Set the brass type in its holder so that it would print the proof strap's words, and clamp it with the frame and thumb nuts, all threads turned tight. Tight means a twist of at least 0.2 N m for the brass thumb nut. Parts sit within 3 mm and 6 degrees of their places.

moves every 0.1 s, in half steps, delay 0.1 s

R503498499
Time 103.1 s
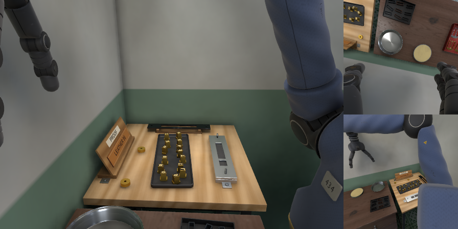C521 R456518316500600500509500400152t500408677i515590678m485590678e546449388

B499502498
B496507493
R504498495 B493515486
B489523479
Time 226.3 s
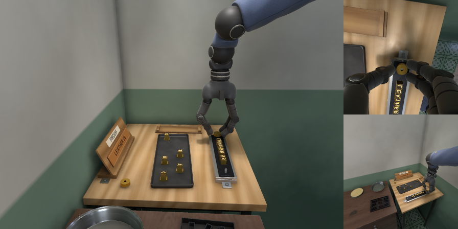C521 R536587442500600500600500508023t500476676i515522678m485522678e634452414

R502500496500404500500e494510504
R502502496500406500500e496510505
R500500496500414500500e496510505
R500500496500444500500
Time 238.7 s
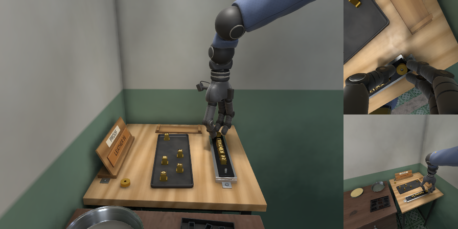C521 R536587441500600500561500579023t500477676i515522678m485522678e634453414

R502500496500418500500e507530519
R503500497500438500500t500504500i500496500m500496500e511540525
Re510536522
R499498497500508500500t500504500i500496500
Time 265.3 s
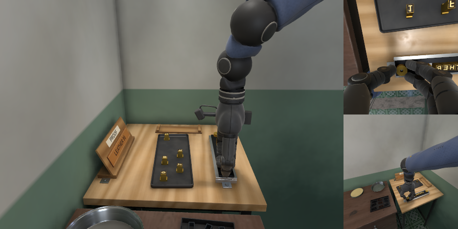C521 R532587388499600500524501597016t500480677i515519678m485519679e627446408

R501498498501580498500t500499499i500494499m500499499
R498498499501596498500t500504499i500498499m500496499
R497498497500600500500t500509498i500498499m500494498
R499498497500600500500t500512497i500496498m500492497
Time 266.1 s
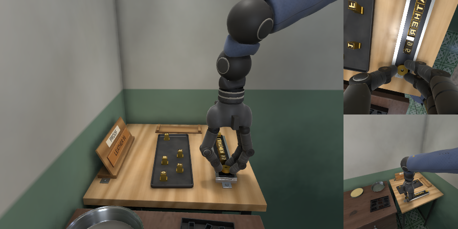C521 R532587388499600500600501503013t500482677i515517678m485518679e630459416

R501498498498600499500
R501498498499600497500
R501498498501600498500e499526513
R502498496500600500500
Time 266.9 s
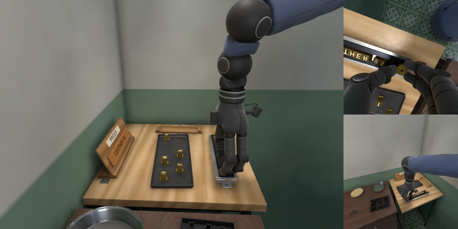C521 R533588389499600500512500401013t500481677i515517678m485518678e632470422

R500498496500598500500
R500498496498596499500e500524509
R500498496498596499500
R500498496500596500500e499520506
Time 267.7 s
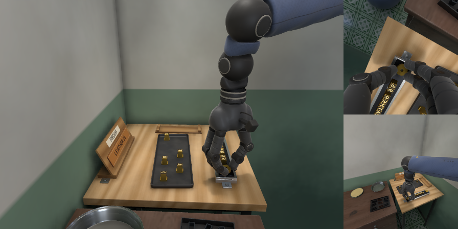C521 R533588388500600500403500475013t500481677i515516678m485517678e633478425

R497496497500572500500t500505498i500497499m500496499e498456484
R499496497t500501500i500499500m500499500
R498494499499488502500t500499500i500502500m500502500
R500492500499444502500t500498500i500503500m500503500e503488497
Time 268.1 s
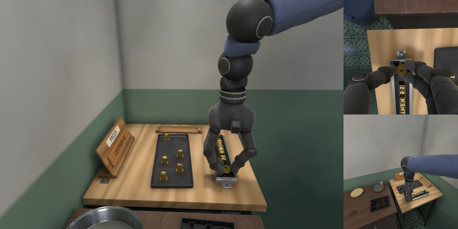C521 R533587388500600500401500514015t500480677i515517678m485518679e632471422

R500492500500418500500t500497500i500504500m500504500e501476492
R498494499502406501500t500497500i500504500m500504500e498478490
R501496498502404501500
R501496498500404500500t500499499e499484493
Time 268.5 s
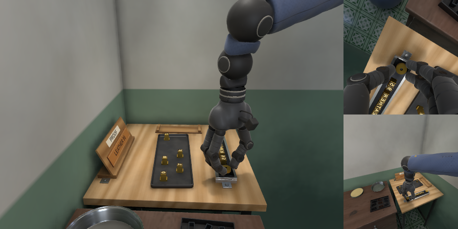C521 R533587389500600500415500448023t500476677i515521678m485522679e632466420

R500498500500402500500
R498498499502400501500e494480489
R498496499502400501500
R497494497500400500500e494478489
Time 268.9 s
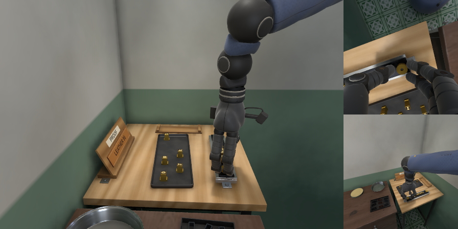C521 R533587389500600500472500404024t500476677i515522678m485523679e631461418

R499498497500400500500
R499498497502400501500e495478487
R499498497502400501500
R498496495500400500500e493478486
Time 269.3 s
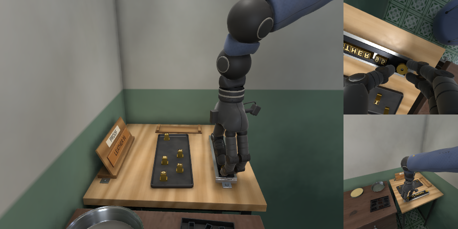C521 R532587389500600500536500407024t500476677i515522678m485523679e630457415

R498496495500400500500
R500496496499400502500e492476483
R500498496499400502500
R500496496501400503500
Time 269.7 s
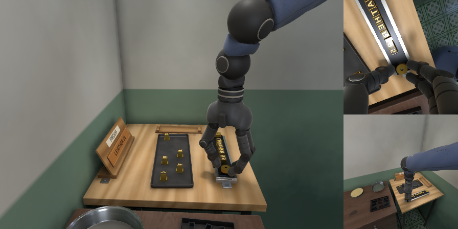C521 R532587389500600499590500456024t500476677i515522678m485523679e628452412

R500498496502400501500e489478480
R500496496502400501500
R500494496502400501500e490474478
R502496495500402500500
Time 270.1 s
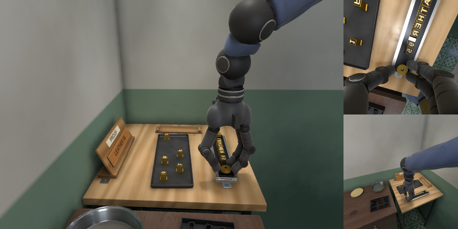C521 R532587388500600500593500537024t500476677i515522678m485523679e626444406

R502498496500400500500e488476477
R503502497500400500500
R502502496501406503500e498504504
R502500496501410503500e512542536
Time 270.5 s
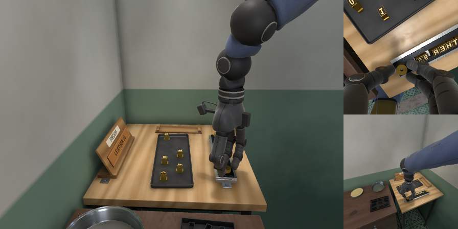C521 R532587388500600500545500589024t500476677i515522678m485523679e625440402

R503500499500436500500e514550541
R503500499500472500500
R498496495500494500500
hold
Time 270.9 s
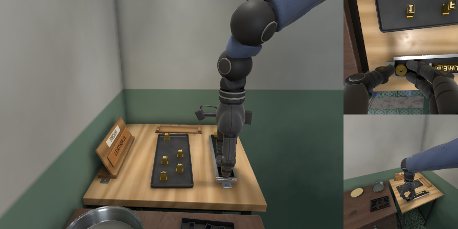C521 R533588388499600500518500598024t500476677i515522678m485523679e627446407

Rt500501500m500498499
R503498499500502500500t500505500i500495500m500494499e500514509
R502498501500506500500m500494500e502522516
R500498500500530500500t500505500i500495500e503528519
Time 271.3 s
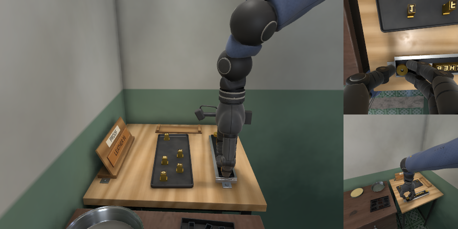C521 R533587388500600500519500598019t500479677i515520678m485519678e627446408

R499498497500562500500t500499500i500495500m500500501
R497498497500586500500t500503499i500499499m500498499
R496498498500596500500t500507498i500497499m500495498e500532520
R499498497501600498500t500510496i500495497m500492496
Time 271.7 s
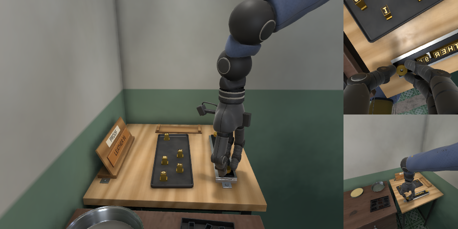C521 R532588388499600500562501578017t500479677i515518678m485519679e629452412

R499498497501600498500m500491497
R501498498500600500500t500509497i500494498m500491497e503530517
R501498498500600500500
R501498498500600500500
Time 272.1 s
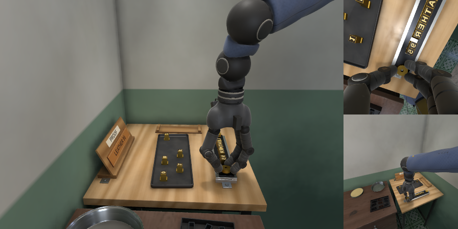C521 R532588388499600500600500507015t500481676i515517678m485519678e630459416

R501498498500600500500e502528514
R501498498498600499500
R501498498498600499500
R501498498500600500500e501524512
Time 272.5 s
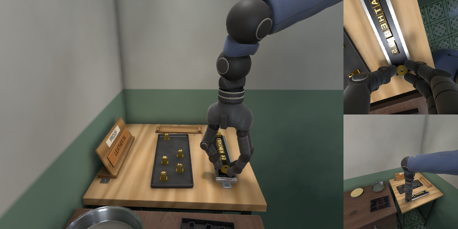C521 R532588389499600500584500445015t500481676i515517678m485518678e631463418

R501498498501600498500
R500498496501602498500
R499498497500600500500e503528512
R499498497500600500500
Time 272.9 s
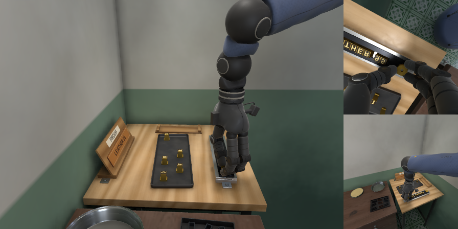C521 R533588389500600500524500403015t500481677i515517678m485518678e631468421

R502498496498598499500e504524511
R499498497498596499500
R499498497500596500500
R500498496500596500500e504524511
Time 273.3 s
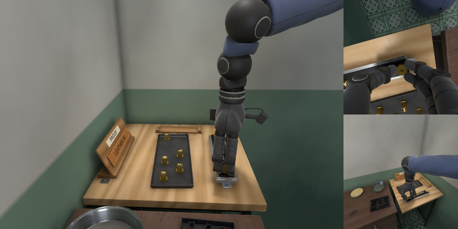C521 R533588389500600500447500415015t500481677i515517678m485518678e632474423

R500498496500598500500
R499498497500598500500e503520508
R499500497500596500500
R497498497500594500500e499492497
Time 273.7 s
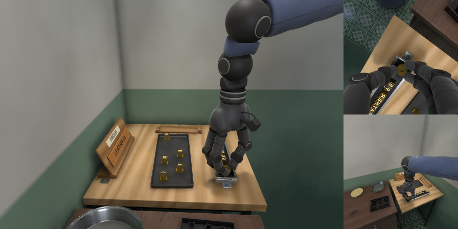C521 R533588388500600500407500463015t500481677i515517678m485518678e632476424

R497498497500590500500t500508497i500495498e499466488
R499496497500560500500t500504499i500498500m500497499
R498494499500520500500t500501500i500501500m500501500
R500494500499474502500t500499500i500502500m500502500
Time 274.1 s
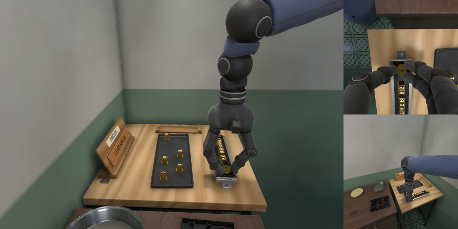C521 R533588388500600500401500514016t500479677i515517678m485519678e632473423

R500492500501436503500t500498500i500503500m500503500e504484495
R500494500502412501500t500498499i500503500m500504500e499482493
R499494497502404501500e497482492
R498496499500404500500i500502500
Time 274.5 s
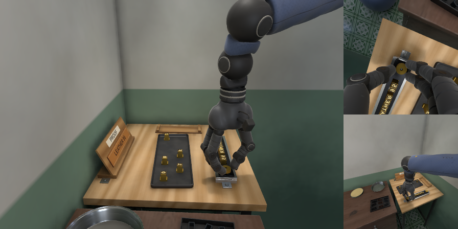C521 R533587388500600500409500458022t500477677i515520678m485522678e632469421

R500496500500402500500i500502500e497482492
R500498500502402501500
R499496497502400501500e496480489
R499498497500400500500
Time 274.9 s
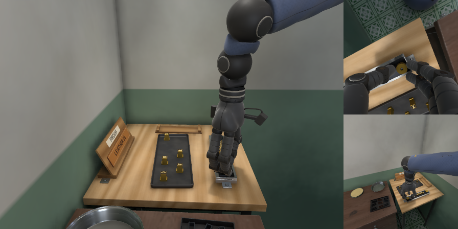C521 R533587389500600500452500413023t500477676i515522678m485523678e632465420

R499496497500400500500e494480489
R498496499502400501500
R497496497501400503500e495476487
R500498496500400500500
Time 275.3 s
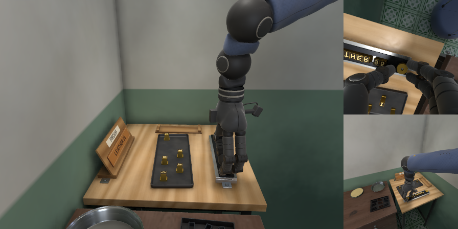C521 R532587389500600500524500403024t500476676i515522678m485523678e631460417

R500496496500400500500
R500498496502400501500e493480486
R499498497501402503500
R498494495499400502500e493474481
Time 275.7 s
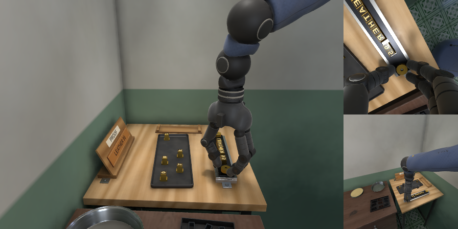C521 R532587389500600500583500444024t500476676i515522678m485523678e629455414

R501496494500400500500
R500496496502400501500
R502498496502400501500e490478483
R502498496502400501500
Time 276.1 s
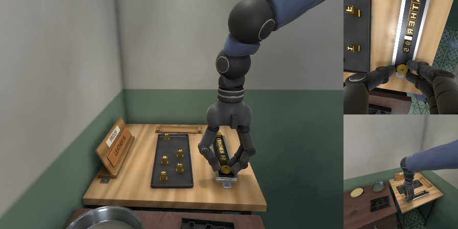C521 R532587388500600500597500524024t500476676i515522678m485523678e627448408

R500496496500400500500e489476480
R502500495500400500500
R502500496500402500500
R502502496499408502500e503516512
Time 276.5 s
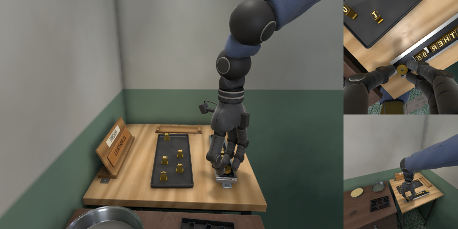C521 R532587388500600500562500578024t500476676i515522678m485523678e626443405

R502500496499416502500t500503500i500497500m500496500e516552542
R503502499502450501500t500504500i500495500m500494500e515556544
R500498500502490501500t500504500i500495500e507540527
R499496497500536500500t500499500i500495500m500494500
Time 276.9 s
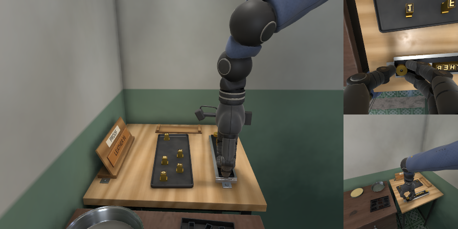C521 R532588388499600500521500598018t500478677i515518678m485519679e628450411

R499498497498570499500i500495500m500499499
R499498497500590500500t500502500i500499500m500497499
R499498497501598498500t500506499i500498499m500495498e499530517
R499498497501600498500t500509498i500496498m500493498
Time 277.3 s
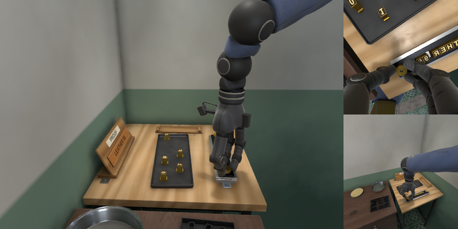C521 R532588388500600500573500568015t500479677i515516678m485518678e629456414

R499498497500600500500t500509496i500495497m500492497e502526514
R501498498500600500500t500509497i500493497m500490497
R501496498500600500500t500508497
R501496498498600499500e502528514
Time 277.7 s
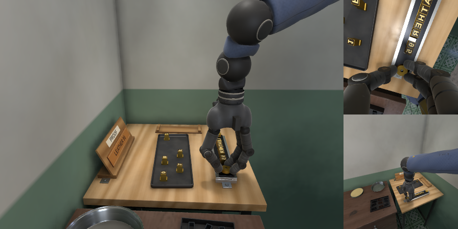C521 R532588389499600500600501501013t500481676i515515677m485517678e630462418

R499498497498600499500i500494498
R499496497500600500500
R501496498500600500500e501526512
R499498497500600500500
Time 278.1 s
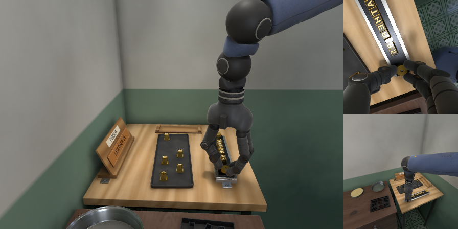C521 R532588389499600500581500441013t500481676i515515678m485517678e631466420

R499496497501600498500
R499496497500600500500e500522509
R499498497500602500500
R499496497500600500500
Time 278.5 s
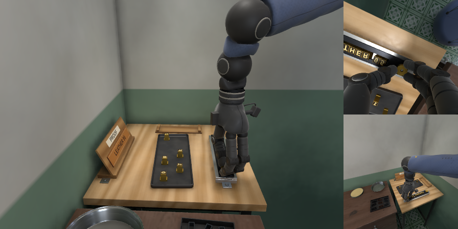C521 R533588389499600500520500402013t500481676i515515678m485517678e632470422

R499496497498598499500e502524510
R499496497500596500500
R499496497500596500500
R499496497500596500500e503520508
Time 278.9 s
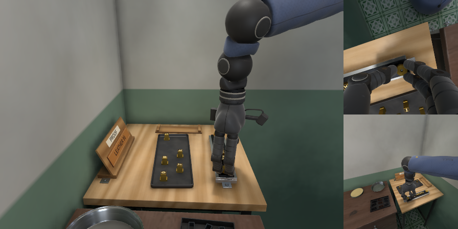C521 R533588389500600500450500414013t500481676i515515678m485517678e632474424

R499498497500596500500
R499496497500596500500
R499496497500596500500e500512504
R499498497500594500500e498470490
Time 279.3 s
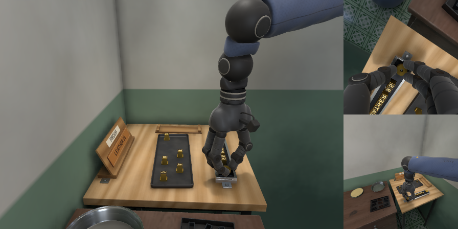C521 R533588388500600500405500468013t500480676i515515677m485516678e633479425

R499496497500586500500e495438476
R499496497500552500500e497454481
R500496500500518500500
R500496500
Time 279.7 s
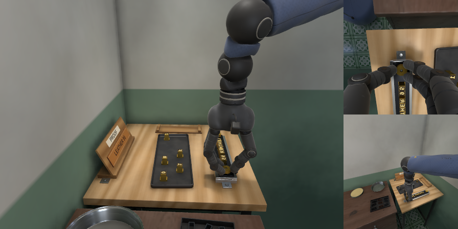C521 R533588388500600500401500517013t500480676i515514677m485516678e632470422

hold
R500496500500502500500t500507498i500497499m500494498
R500494500500506500500t500502499i500499499m500498499
Rt500499500i500501500m500501500
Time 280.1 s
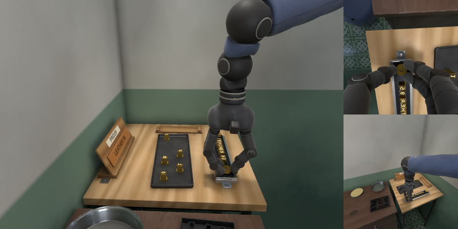C521 R533588388500600500402500518013t500480677i515515677m485516678e632470422

R500492500502478501500t500498500i500502500m500502500
R500490500502446501500t500497500i500503500m500503500e502486496
R501492498502422501500t500497500i500503500m500504500e501482494
R501496498500410500500t500498500i500503500e499484493
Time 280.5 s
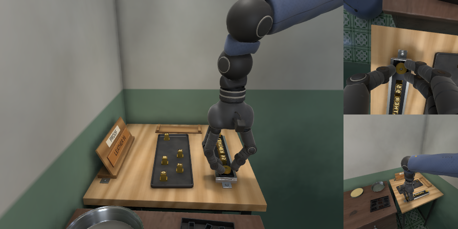C521 R533587389500600500400500494019t500477677i515517678m485519678e632469421

R501498498500404500500t500500499i500504500m500503500
R498496499500402500500t500501500e496480489
R498498499502402501500
R498496499502402501500e494478489
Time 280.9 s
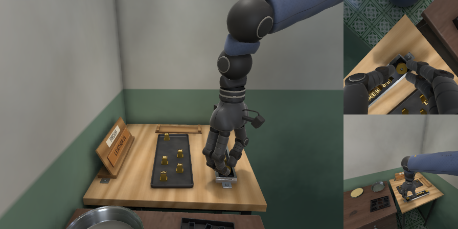C521 R533587389500600500435500424023t500477677i515521678m485522679e631463418

R499496497500404500500
R499496497500404500500e494480489
R499498497500402500500
R499496497501402503500e496478485
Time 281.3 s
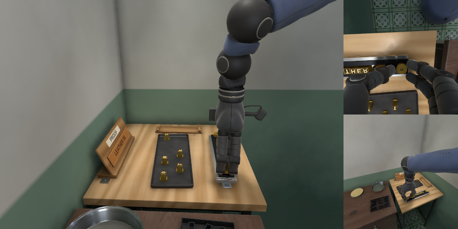C521 R533587389500600500492500400023t500477677i515522678m485523679e630459416

R499498497501402503500
R499496497502400501500e492476483
R498496495500400500500
R498496495500398500500e488476482
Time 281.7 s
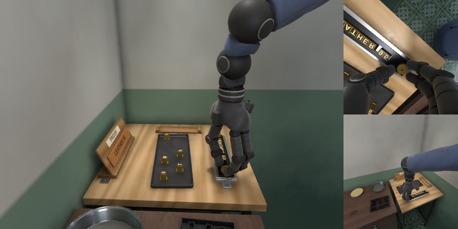C521 R532587389500600500568500427023t500477677i515522678m485523679e629452412

R500498496502398501500
R500496496502398501500e491474481
R500498496500398500500
R500496496499400502500e491476481
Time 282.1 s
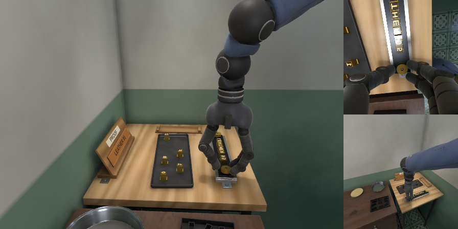C521 R532587388500600500599500484023t500477677i515522678m485523679e627447408

R502498496499400502500
R502496496502398501500
R502496496502398501500e487476475
R501496494502398501500
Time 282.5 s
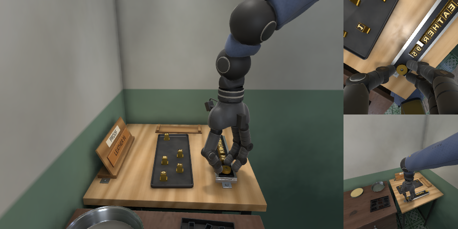C521 R532587388500600500583500556023t500477677i515522678m485523679e625442404

R502496495499400502500e488474473
R503498497500400500500
R503500499500402500500e490490487
R502502496500408500500e500510509
